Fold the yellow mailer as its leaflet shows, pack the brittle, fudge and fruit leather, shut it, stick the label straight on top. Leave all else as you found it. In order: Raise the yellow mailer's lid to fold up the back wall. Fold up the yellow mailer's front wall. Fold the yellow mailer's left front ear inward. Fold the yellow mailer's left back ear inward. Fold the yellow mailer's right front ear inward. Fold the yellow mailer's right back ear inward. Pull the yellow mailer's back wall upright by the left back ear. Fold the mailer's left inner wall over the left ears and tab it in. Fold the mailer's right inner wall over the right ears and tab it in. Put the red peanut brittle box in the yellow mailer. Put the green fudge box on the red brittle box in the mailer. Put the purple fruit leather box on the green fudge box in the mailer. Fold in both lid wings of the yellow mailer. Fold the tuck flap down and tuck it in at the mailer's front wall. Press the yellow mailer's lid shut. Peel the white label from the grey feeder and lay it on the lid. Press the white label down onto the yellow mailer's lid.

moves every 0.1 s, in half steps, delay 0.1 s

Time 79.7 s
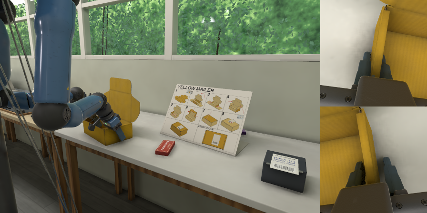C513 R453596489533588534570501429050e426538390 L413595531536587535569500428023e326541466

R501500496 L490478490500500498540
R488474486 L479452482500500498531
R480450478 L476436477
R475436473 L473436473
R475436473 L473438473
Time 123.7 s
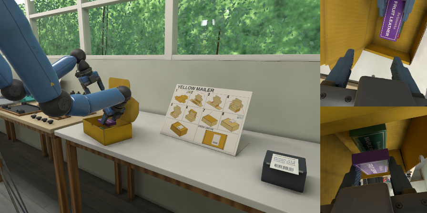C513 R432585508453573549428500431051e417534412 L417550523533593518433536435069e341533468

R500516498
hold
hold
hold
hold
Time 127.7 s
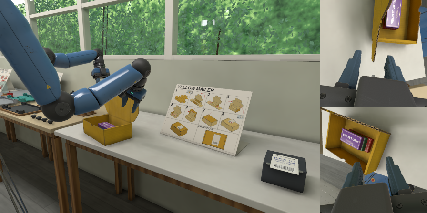C513 R466554477469581550588544484044e425535402 L417546553525590464422497438044e356498509

R537488509519452475500
R534488514519450477500
R529488522520450479500
R522490526520450481500
R513490529521450484500
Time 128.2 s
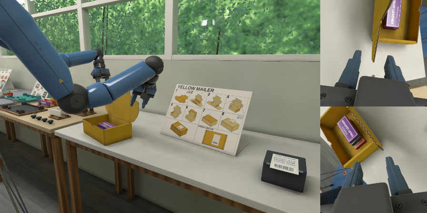C513 R476551480463579549591521534044e435529407 L417546553525590464422497438044e356498509

R504488533523450486500
R499490526518460489500
R498494512509480494500
hold
hold
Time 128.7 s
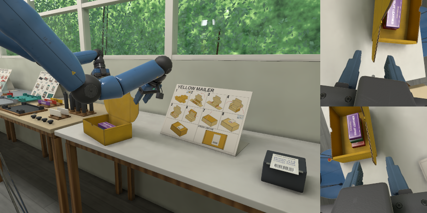C513 R477549487453575546573503569044e442523414 L417546553525590464422497438044e356498509

hold
R500500500
R495508505500500500486 L501508496500496500486
R487522516 L504526489500490500500
R480532523 L506540481500486500500
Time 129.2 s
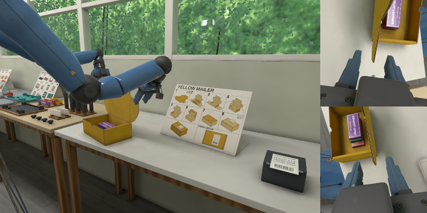C513 R477550488454575546573503569044e441524414 L417547553526590464424497436044e355500508

R476536522498500502500 L504542480502484500500
R481528517498500500463 L503534484502486500468
R490514508500500500500 L502516490
L501504496
hold
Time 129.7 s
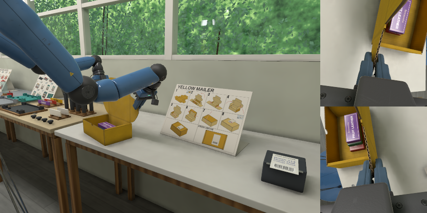C513 R472557493453576545573504569007e439524415 L418555549529590468431497428007e354507503

R496500497500514498500 L497500495500486500500
R486500489501540496500 L490500486502462498500
R475500483503560496500 L484500477503442496500
R467502482503566494500 L483500470503434496500
R464502487503568496500 L485502469503434496500
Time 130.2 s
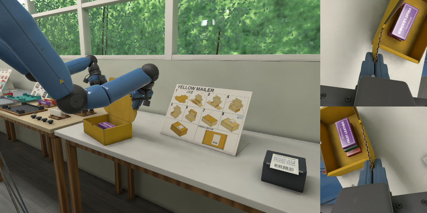C513 R469557490473576559591501541006e424535403 L416555546539590481457500410006e345521491

R465502493505570497500 L491502470503434494500
R465504500505570497500 L497502471503434494500
R467504502507568497500 L502504470501434494500
R466504506506568499500 L504504468501434494500
R468506510506568499500 L507504471501434494500
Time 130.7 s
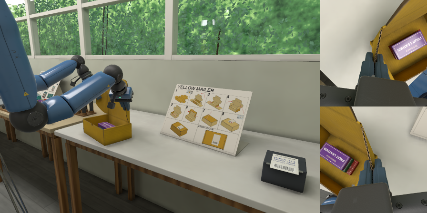C513 R461557488514574566598497482006e406541390 L413556539546588509514503401006e338532476

R471506515506568499500 L511504474499434494500
R472506517506568499500 L513504474499434492500
R475508516511560496500 L511508476502442490500
R479512506516538491500 L502512480507464485500
R483518495519518483500 L491518482516484479500
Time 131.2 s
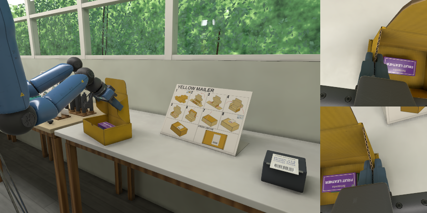C513 R453558491553568550568500427006e400541388 L415557531538585537570500428006e335536464

R482524487523508476500 L483524481523494474500
R483528485525502472500 L481528480525498472500
R484530485528496471500 L481530482528502471500
R486532485526494470500 L483532485529506473500
R488532488522494471500 L484532489529508475500
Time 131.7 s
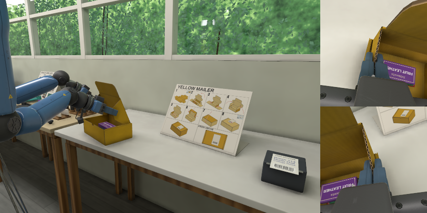C513 R448565487571537559563503423006e397541371 L411563526555560558574497433006e312541445

R492528490519492473500 L485530491526508478500
R496524491512488478500 L487524494523510486500
R497516493505490483500 L491516496516508493500
L494508497507504497500
R500504498
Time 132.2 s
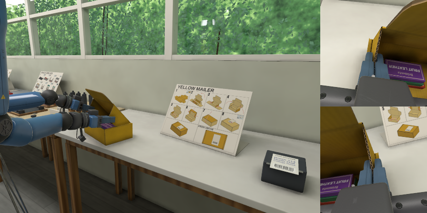C513 R446571484571514569569498428006e397540367 L407569524567539563568501427006e304541439

R500502500 L500502500
hold
L500502500500500500518
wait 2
R500500500500498500500
hold
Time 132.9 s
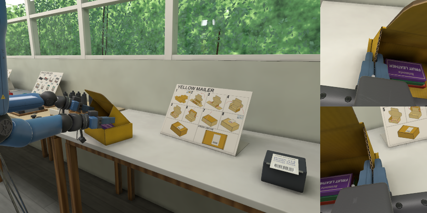C513 R446571484572514568569498428006e397540367 L407569524568538563568501427006e304541439

hold
hold
hold
L489492494500500502526
L460474476500502510500
L438460472502506521532
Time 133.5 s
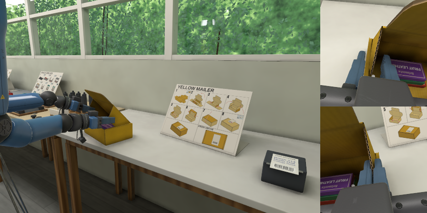C513 R446571484571514569570498429006e397540367 L406568523567539563568501427038e303541439

L440454493503516537500
L455454514505526548500
L471450523507534550500
L481448527509540549500
L487446524510544545500
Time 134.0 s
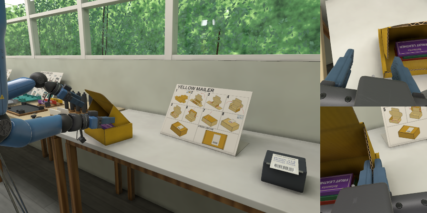C513 R446571484571514569570498429006e397540367 L392555523560562551544528415070e306541439

L497446516512546543510
L510448502516544544500
L523448488519544542500
L535452476521544540500
L545454468521544540500
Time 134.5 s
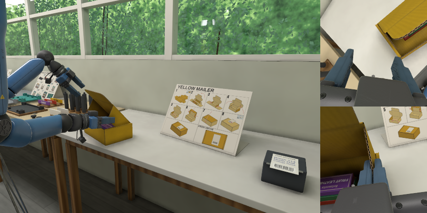C513 R446571484571514569570498429006e397540367 L393542524551577538495547412078e318541452

L550454462519544540500
L558462464516542535500
L573480469509534530500
L587498471504524523500
L592512474499516516500
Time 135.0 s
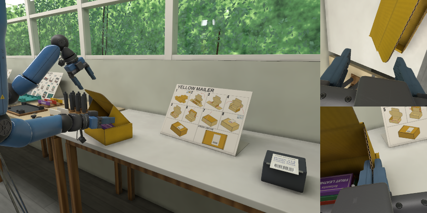C513 R446571484571514569570498428006e397540367 L409532515536587534445549432080e339535463

L586520477496510511500
L565524479495506505500
L543534477496504501500
L506536479495500505500
L484538479491498506500
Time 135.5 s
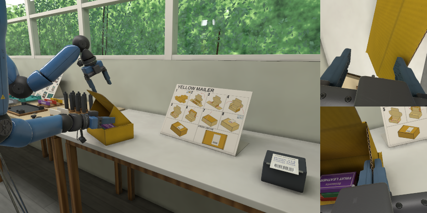C513 R446571484571514569570498428006e397540367 L428537508529592528433540437080e352530464

L479546482488498508500
L484554487488500510500
L491558492488500510500
L498556500490498510500
L505550505492498509500
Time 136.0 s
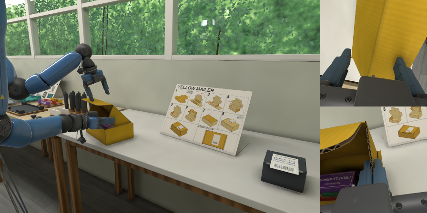C513 R446571484571514569570498429006e397540367 L425549504520596519430528434079e350531463

L509540508493500505500
L508532510
L508524512
L504514509
L498502502
